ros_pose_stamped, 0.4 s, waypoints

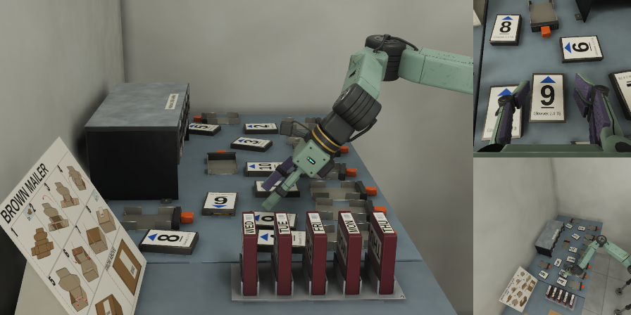R 832 138 63, 63 -13 -77, -19 -98 0, 74. Base. Camera 952 1339 549, -4 -95 -32, -100 4 0
pose: {position: {x: 0.8321, y: 0.1381, z: 0.0629}, orientation: {x: 0.935, y: -0.091, z: 0.340, w: 0.035}}
gripper: {position: 0.0739}
base: {forward: 0.0000, left: 0.0000, turn_left: 0.000}

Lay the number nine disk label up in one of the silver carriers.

pose: {position: {x: 0.8358, y: 0.1465, z: 0.0349}, orientation: {x: 0.935, y: -0.087, z: 0.341, w: 0.035}}
